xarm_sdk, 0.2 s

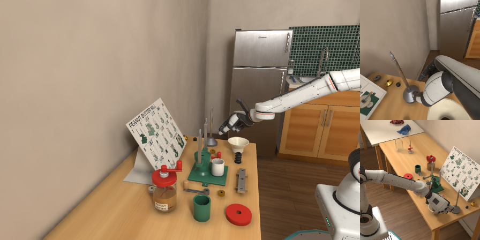R 662 -213 90, 70 4 -71, 6 -100 0, 22, tips 21 37 177, 21 98 179, 9 62 105, -14 57 94, -30 55 84. Base. Camera 545 945 568, 28 -90 -34, -96 -29 -1
arm.set_servo_cartesian([661.7, -213.4, 89.7, 179.9, -44.7, 3.4])
arm.set_gripper_position(137)
arm.move_thumb(21.0, 36.8, 176.7)
arm.move_index(21.3, 98.3, 178.6)
arm.move_middle(9.0, 61.8, 105.2)
arm.move_ring(-14.1, 57.1, 94.0)
arm.move_little(-30.5, 55.1, 84.4)
base.move(0.0, 0.0, 0.0)

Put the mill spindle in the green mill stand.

arm.set_servo_cartesian([661.7, -213.3, 90.1, 179.9, -44.6, 3.3])
arm.set_gripper_position(135)
arm.move_thumb(21.1, 36.9, 176.7)
arm.move_index(21.4, 97.4, 178.9)
arm.move_middle(8.8, 61.1, 104.7)
arm.move_ring(-14.2, 57.8, 93.3)
arm.move_little(-29.3, 55.3, 83.7)
base.move(-0.1, 0.2, 0.0)
